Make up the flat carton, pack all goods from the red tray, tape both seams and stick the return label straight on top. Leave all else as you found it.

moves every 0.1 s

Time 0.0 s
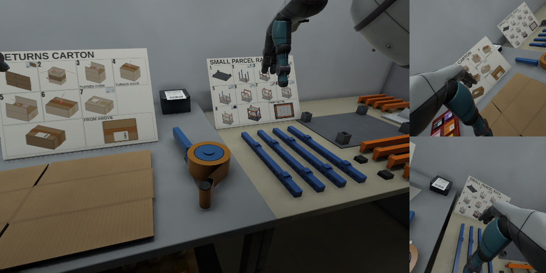C529 R543526381500600499504501600119t521486652i530630654m506630655e624532299 L402515331500600500496500400119t521514652i530370654m506370654e332526241 E502529

hold
R500499500 L500499500
R500495499e500494498 L500495499e501499502
R500491499e502488496 L500491499e500496504
R500486499e501482495 L500487499e501492502
R500485499e500481495 L500484499e501489502
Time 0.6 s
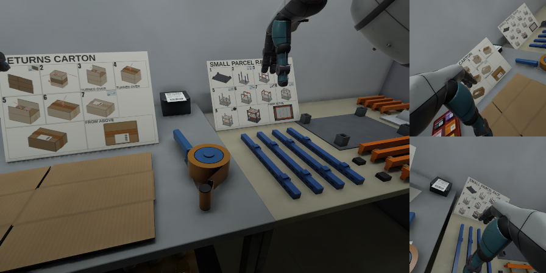C529 R543526381500600499504501600119t521486652i530630654m506630655e624531299 L402515332500600500496500400119t521514652i530370654m506370654e332528243 E502529

R500479500e500475494 L500480500e501483502
R500477499e499475494 L500478499e502484504
R500474499501500500500e499472494 L500474499501500500500e503482504
R499474500e498473494 L500475500e503482504
R500477500e499474494 L500477500e502481502
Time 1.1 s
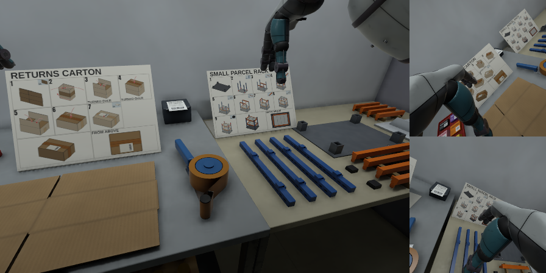C529 R543525385500600500504500600119t521486652i530630654m506630655e623529300 L402514335500600500496500400119t521514652i530370654m506370654e334531248 E502529

R500479500e499475494 L500479500e502480501
R500479500e499475494 L500479500e502479500
R500476500e498473495 L500476500e502478501
R500477500e499474495 L500478500e502479501
R500482500e499479496 L500482500e502483501
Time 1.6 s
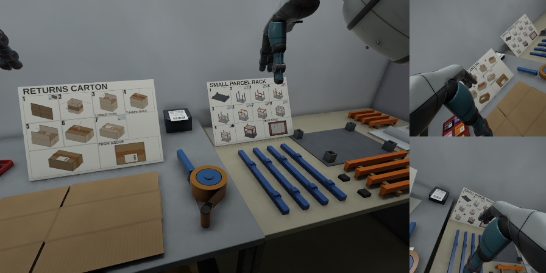C529 R543526389500600500504500600119t521486652i530630654m506630655e623529301 L402515339500600500496501400119t521514652i530370654m506370654e335533253 E502529

R500483500e499481496 L500483500e502484501
R500480501e499477496 L500480501e502482500
R500480500e499478496 L500480500e502482501
R500479499e499478496 L500479499e502482502
R500477500e498476496 L500477500e503480502
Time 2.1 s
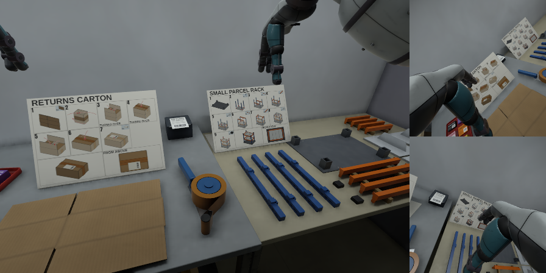C529 R543527392500600500504500600119t521486652i530630654m506630655e622529302 L402517342500600500496500400119t521514652i530370654m506370654e336535256 E502529

R500477501e499475496 L500477501e502480501
R500477500e499475496 L500477501e502480502
R500478500e499477497 L500478500e503480502
R500479500e499478497 L500479500e503482503
R500480500e499478497 L500480500e503482503
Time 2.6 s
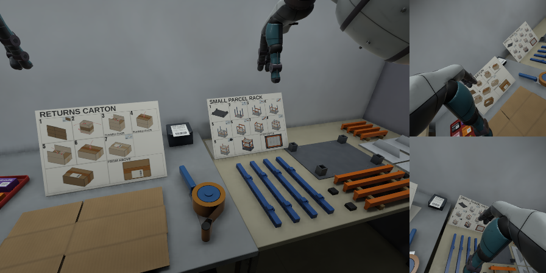C529 R543527395500600500504500600119t521486652i530630654m506630655e621528304 L403516345500600500496500400119t521514652i530370654m506370654e337537260 E502529

R500479500e499478497 L500479500e503482503
R500479500e499478497 L500479500e502481501
R500477500e499476497 L500478500e502480501
R500478500e499476497 L500478500e502480501
R500479500e499477497 L500479500e502481501
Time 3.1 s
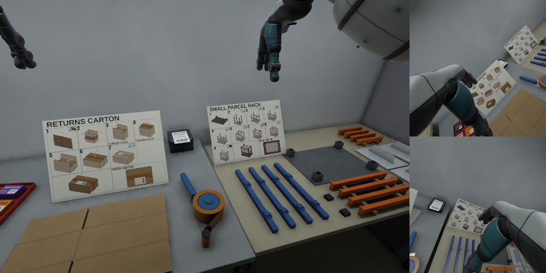C529 R543527397500600500504500600119t521486652i530630654m506630655e621527305 L403516348500600500496500400119t521514652i530370654m506370654e339538263 E502529

R500479500e499477497 L500479500e502481501
R500477500e499476497 L500477500e503481502
R500477500e499475496 L500478499e503480502
R500476500e499474496 L500476499e502479500
R500476500e499473495 L500476500e502478500
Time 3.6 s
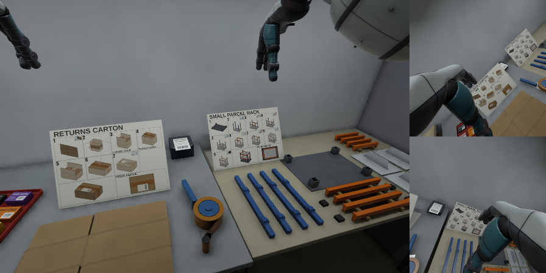C529 R544528401500600500504500600119t521486652i530630654m506630655e620527306 L403517351501600500496500400119t521514652i530370654m506370654e340540267 E502529

R500477500e499474495 L500476500e503478500
R500477500e499473494 L500478500e502478499
R500478500e499474494 L500478500e502479498
R499478500e498473494 L500478500e503478499
R500479500e498473493 L500479500e503479498
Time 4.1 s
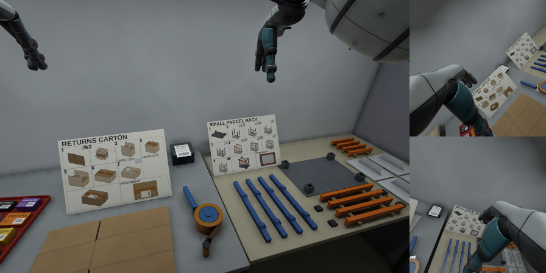C529 R544529405500600500504500600119t521486652i530630654m506630655e620526308 L403519356500600500496500400119t521514652i530370654m506370654e341543272 E502529

R500483500e499474492 L500483500e502480495
R500487500e499478492 L500487501e501482494
R500493501e499485494 L500491501e502488497
R500498501499500500500e499492497 L500496502499500500500e503496502
R500501502 L500500502e503501504
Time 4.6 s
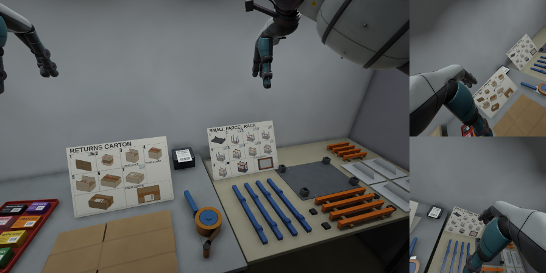C529 R544535412500600500504500600119t521486652i530630654m506630655e619528311 L403524362501600500496500400119t521514652i530370654m506370654e343547276 E502529

R500501502 Le502501503
hold
hold
hold
hold
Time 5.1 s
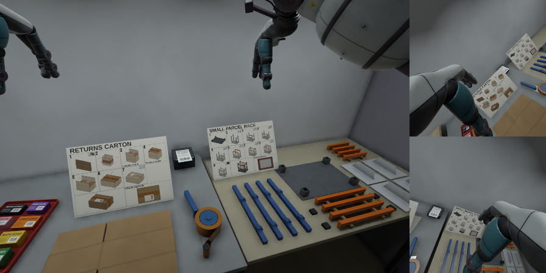C529 R544536412500600499504501600119t521486652i530630654m506630655e619528311 L403525362500600499496499400119t521514652i530370654m506370654e343548277 E502529

R499499500500500501500
R498500500500500502500
R496501500499500504500
R493501499499500506500 L500499500
R490502498499501509500e503504499
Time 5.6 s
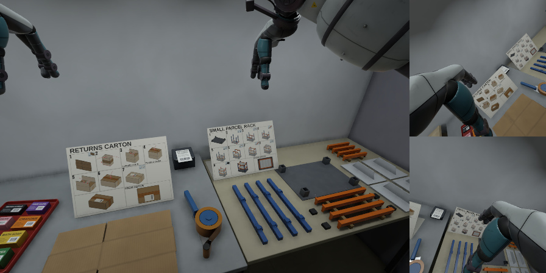C529 R542536412495600498504502600119t521486652i530630654m506630655e619529311 L403525362500600499496499400119t521514652i530370654m506370654e343548277 E502529

R487503497498501511500e504504498
R485503497498502514500e505506498
R483502497497502516500e504509498
R481503496496503519500e505511498
R479500495495503521500e506511497
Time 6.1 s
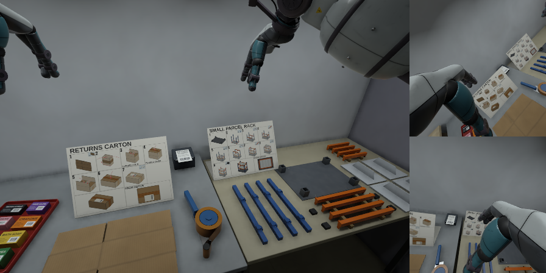C529 R533538410470595495506508599119t521486652i530630654m506630655e621533310 L403524362500600500496500400119t521514652i530370654m506370654e343548277 E502529

R478499494494504523500e507514497
R478495494493505526500e508515496
R478492493491505528500e509516495
R479488492489506530500e509517494
R480485492487507532500e509518494
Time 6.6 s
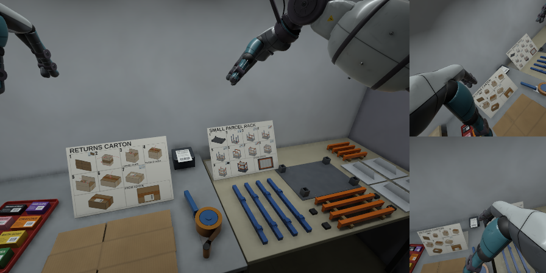C529 R520534406431571487508525596119t521486652i530630654m506630655e625540308 L403524362500600499496499400119t521514652i530370654m506370654e343548277 E502529

R483479492485507534500e510518493
R488477493482508536500e510520493
R493472495480508537500e510521492
R499468497477508539500e511521490
R506466499475508540500e511522489
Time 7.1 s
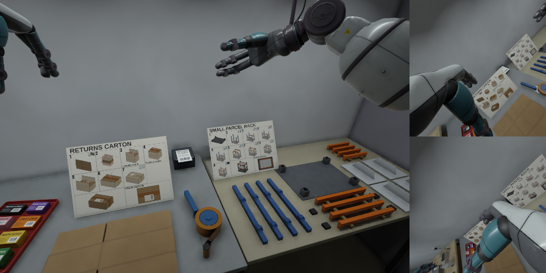C529 R513519403402512486495557582119t521486652i530630654m506630654e630549305 L403524362501600500496500400119t521514652i530370654m506370654e343548277 E502529

R513464501472508541500e511523489
R522464505470507542500e512523487
R530467509468506543500e512523487
R539469513466506544500e512523486
R547474516464505545500e512523485
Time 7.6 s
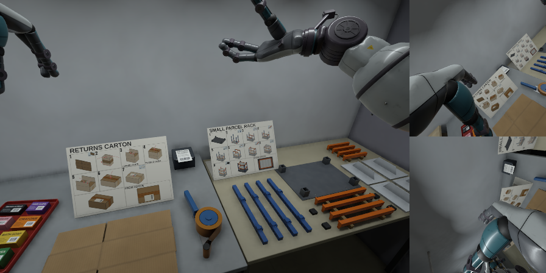C529 R526498408419442512454575548119t521486652i530630654m506630654e636559298 L403524362501600500496500400119t521514652i530370654m506370654e343547277 E502529

R553481518463503546500e511523484
R559488521462501546500e511522483
R563497522462500547500e510522483
R559504521464499547500e509522484
R548506517467499546500
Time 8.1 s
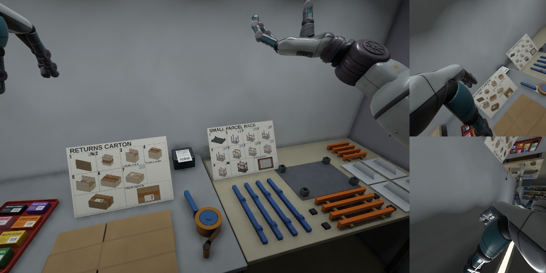C529 R557492421479425563406534510119t521486652i530630654m506630654e641569290 L403524362501600500496500400119t521514652i530370654m506370654e343548277 E502529

R533509513470499544500
R524514510471499541500
R517523509470498539500
R513532507469498538500e495521497 L500500500
R509541504468498536500e493524497
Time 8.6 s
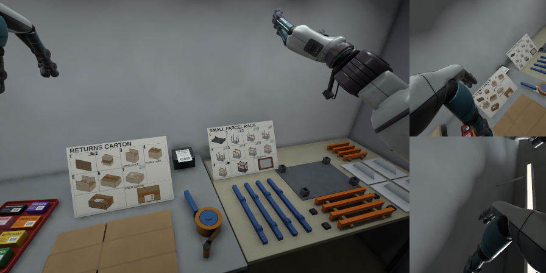C529 R572504427518470593406466507119t521486652i530630654m506630654e641578287 L403524362501600500496500400119t521514652i530370654m506370654e343547277 E502529

R509544501468499532500e494522497
R518533498472503524500e496516497
R528523496476507516500e496512499
R533515492478508509500e496508500
R529520490478506506500e496507501
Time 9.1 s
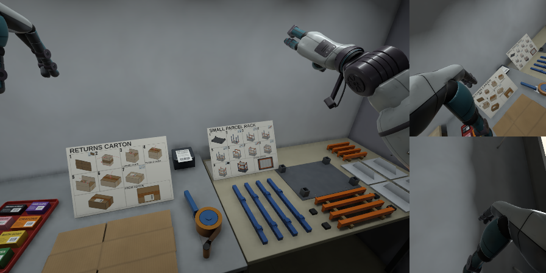C529 R583522426526524593426443536119t521486652i530630654m506630654e639586286 L403524362501600500496500400119t521514652i530370654m506370654e343547277 E502529

R518532492475504506500e494505505
R503550499471502507500e490503510
R489562502468500507500e487500514
R481566499466499507500e486498516
R479563492466499506500e486497516
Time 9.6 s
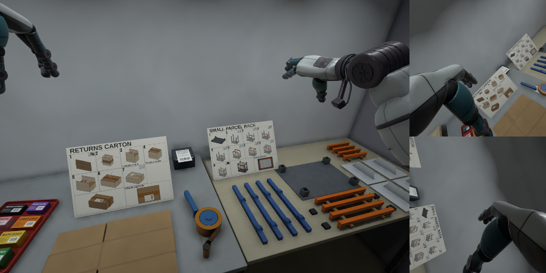C529 R583550423523569569433460562119t521486652i530630654m506630654e634587290 L403524362500600500496500400119t521514652i530370654m506370654e343547277 E502529

R479556486467499505500e486496516
R479551481468498505500
R479548480467501505500
R481541486468507507500e485488520
R483532495472513507500e487482520
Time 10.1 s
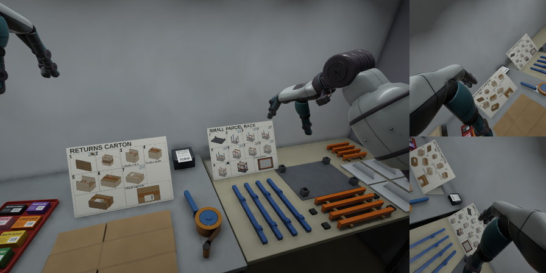C529 R572577412515597520436494577119t521486652i530630654m506630654e627585298 L403524362500600500496500400119t521514652i530370654m506370654e343548277 E502529

R487524500476517506500e488480519
R490518501479518504500e488481517
R493515500482518503500e489482515
R495512499484517502500e490483513
R497510499485517501500e491484511
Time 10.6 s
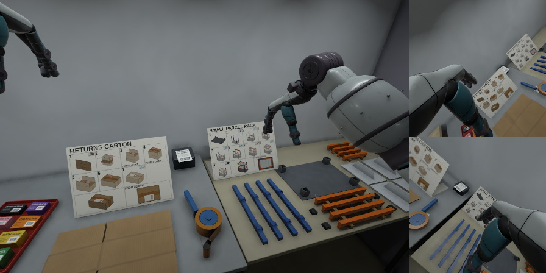C529 R567587409508598480462522590119t521486652i530630654m506630654e622576306 L403524362500600500496500400119t521514652i530370654m506370654e343547277 E502529

R498508499487516500500e491485511
R498507500488515499500e492486510
R500505500490514498500e493487509
R500504499491513498500e493488507
R500502499493511498500e494489506
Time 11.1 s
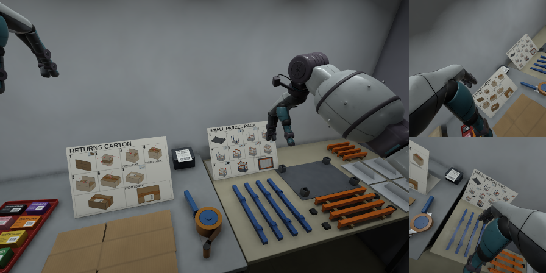C529 R566590408502591459487541590119t521486652i530630654m506630654e618569311 L403524362500600499496499400119t521514652i530370654m506370654e343547277 E502529

R501501499494510498500
R501503499495509498500e496493505
R501501500496507498500
R501499501497505498500
R501501500498504499500
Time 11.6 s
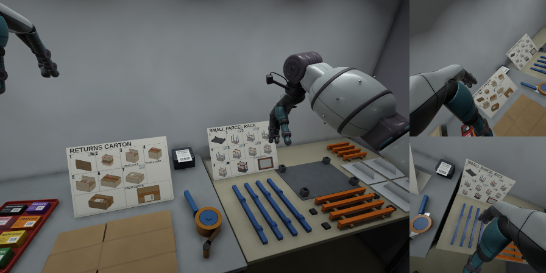C529 R567590407498587451502549587119t521486652i530630654m506630654e615565313 L403524362500600500496500400119t521514652i530370654m506370654e343548277 E502529

R501500500499503499500
hold
hold
hold
hold
B501503501
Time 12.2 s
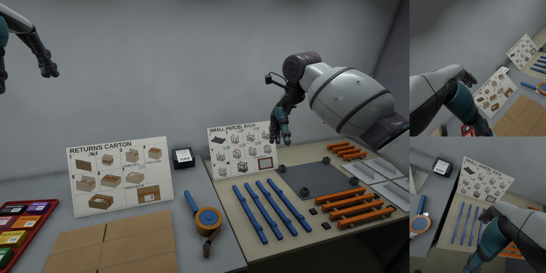C529 R567590407498587450504550587119t521486652i530630654m506630654e615565314 L403524362500600500496500400119t521514652i530370654m506370654e343548277 E502529

B502506503
R499500500 B504510505
B505514507
B506518508
B506521509
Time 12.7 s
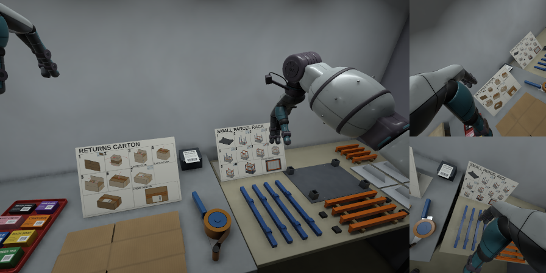C529 R567590407498587450504550587119t521486652i530630654m506630654e616565313 L403524362500600500496500400119t521514652i530370654m506370654e344547277 E502529

B508524511
B509527512
R499500500 B510530514
B510532515
B511535516
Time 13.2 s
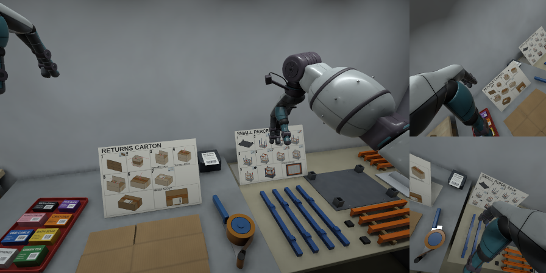C529 R567590407498587450504550587119t521486652i530630654m506630654e617565312 L403524362500600500496500400119t521514652i530370654m506370654e345547277 E502529

B512537516
B512538517
B512539518
B513541519
B513542519
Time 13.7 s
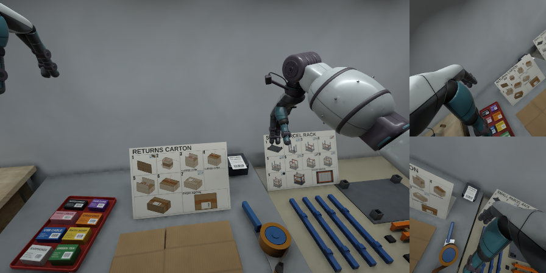C529 R567590407498587450504550587119t521486652i530630654m506630654e617565312 L403524362500600500496500400119t521514652i530370654m506370654e345548277 E502529

B513542519
B513541519
B514541519
B513541519
B513540519
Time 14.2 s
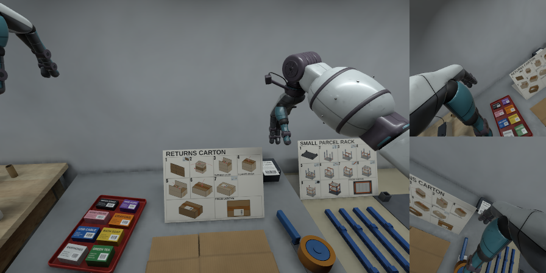C529 R567590407498587450504550587119t521486652i530630654m506630654e617565312 L403524362500600500496500400119t521514652i530370654m506370654e345547277 E502529

B512539518
B512537517
B511535516
B511533515
B510530514
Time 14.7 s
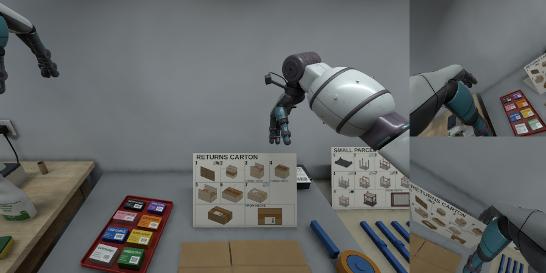C529 R567590407498587450504550587119t521486652i530630654m506630654e617565313 L403524362501600500496500400119t521514652i530370654m506370654e345548277 E502529

B509528513
B508525511
B507522510
B506518508
B505514507
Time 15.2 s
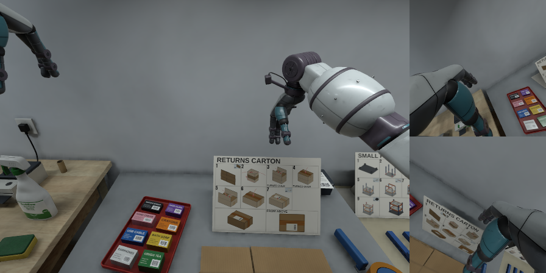C529 R567590407498587450504550587119t521486652i530630654m506630654e616565313 L403525362501600500496500400119t521514652i530370654m506370654e344548277 E502529

B504511505
B502507504
B501504502
hold
hold
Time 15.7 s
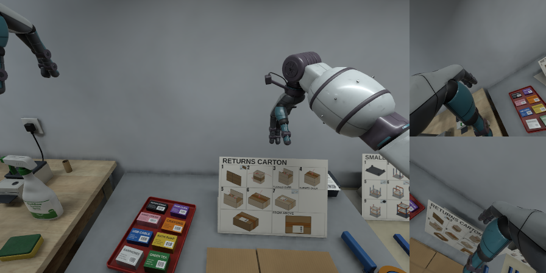C529 R567590407498587450504550587119t521486652i530630654m506630654e615565314 L403524362501600500496500400119t521514652i530370654m506370654e343548277 E502529

hold
hold
hold
hold
hold
